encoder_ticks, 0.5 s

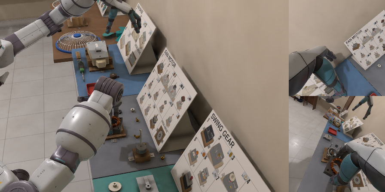R joints 110 49 -59 113 102 -77 -23, 653 -99 135, 0 0 -100, 11 99 0, 72, tips 22 12 153, 33 104 155, 9 104 155. L joints 119 66 -47 108 75 -97 34, 710 397 320, 0 0 -100, -100 0 0, 119, tips 22 14 152, 30 -130 154, 6 -130 154. Torso joints 289. Camera 737 -1275 1004, 3 84 -54, 100 -5 -2
3294,2611,1379,3331,3203,1173,1791,72,22,12,153,33,104,155,9,104,155,3406,2799,1517,3275,2904,941,2440,119,22,14,152,30,-130,154,6,-130,154,289

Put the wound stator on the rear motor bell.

3338,2451,1357,3271,3232,1124,1740,58,23,39,150,33,90,154,8,91,152,3404,2801,1517,3277,2904,943,2441,119,22,14,152,30,-130,154,6,-130,154,291
